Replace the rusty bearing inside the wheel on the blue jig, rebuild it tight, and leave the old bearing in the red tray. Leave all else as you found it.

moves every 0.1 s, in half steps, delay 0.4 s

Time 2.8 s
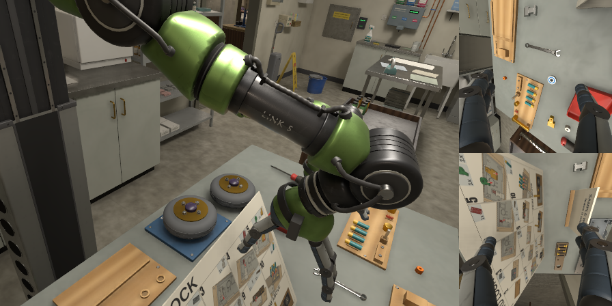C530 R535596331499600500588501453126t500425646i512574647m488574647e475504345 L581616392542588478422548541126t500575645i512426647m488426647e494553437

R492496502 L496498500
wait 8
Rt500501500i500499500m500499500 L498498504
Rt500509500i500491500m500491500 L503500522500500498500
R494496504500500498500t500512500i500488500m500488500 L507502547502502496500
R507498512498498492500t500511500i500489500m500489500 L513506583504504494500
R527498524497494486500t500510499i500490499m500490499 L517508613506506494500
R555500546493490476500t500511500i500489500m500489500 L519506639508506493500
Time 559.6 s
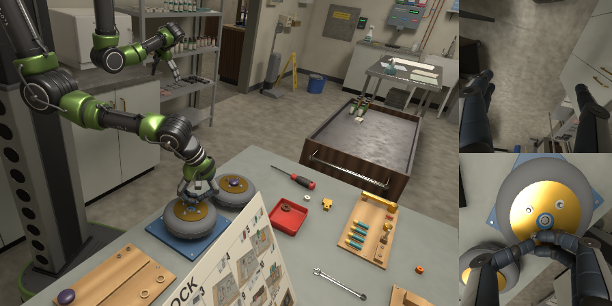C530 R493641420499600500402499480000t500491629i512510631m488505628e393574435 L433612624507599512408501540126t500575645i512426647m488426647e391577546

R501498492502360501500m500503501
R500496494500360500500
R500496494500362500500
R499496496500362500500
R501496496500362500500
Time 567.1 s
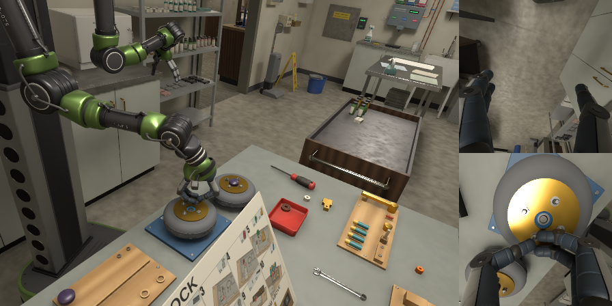C530 R494641421499600501400499498000t500492629i512510631m488504628e393574436 L433612624507599512408501540126t500575645i512426647m488426647e391577546

R499492491501352498500t500494501m500508502
R501494492501352498500i500501499
R501496492503352499500
R502498494502352501500
R502498494500352500500
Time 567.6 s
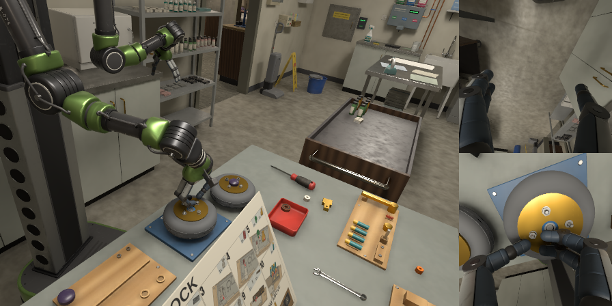C530 R492640420499600499437498423014t500483629i512516631m488513629e399571432 L433612624507599512408501540126t500575645i512426647m488426647e391577546

R502496494500352500500
R501496496499352502500
R503496497499352502500
R504496499497352501500
R504496501497352501500
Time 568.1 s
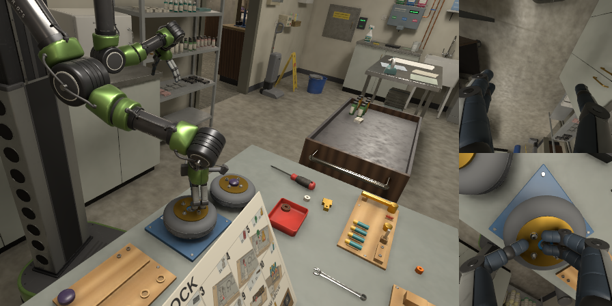C530 R493640418501600499540498408018t500482630i512517630m488516630e418561426 L433612623507599512408501540126t500575645i512426647m488426647e391577546

R503496503497352501500
R503498503499352502500
R503498505499352502500
R503498505497350501500
R500498506497350501500
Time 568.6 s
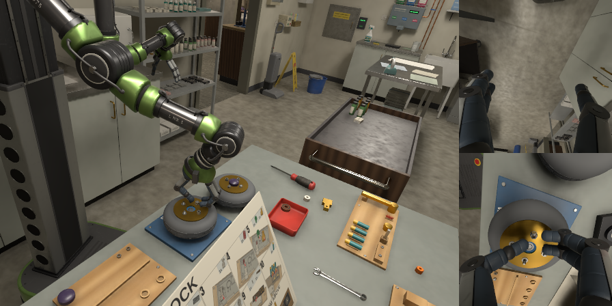C530 R495640417502600500600498493018t500482630i512517630m488516630e432550429 L433612624507599512408501540126t500575645i512426647m488426647e390577546

R498500506498352499500
R496502507498352499500
R494506506498352499500
R492510506498352499500
R493508502499378497500
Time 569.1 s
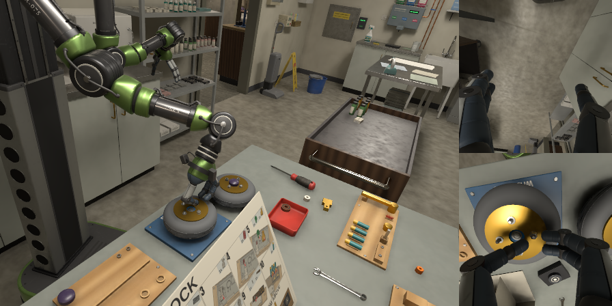C530 R496640419501600501551499586018t500482630i512517630m488516630e423558438 L433612624507599512408501540126t500575645i512426647m488426647e390577546

R496506501499426497500
R498502499499468497500
hold
hold
hold
